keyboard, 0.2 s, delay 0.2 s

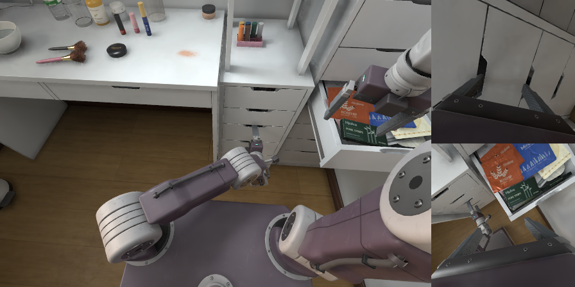R 337 371 290, 7 98 16, 91 0 -41, 110. L 180 782 522, 7 31 95, -2 95 -31, 100. Camera 1201, 0 85 52, 100 0 0

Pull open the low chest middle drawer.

L> a1 s5 k7 j1 x3
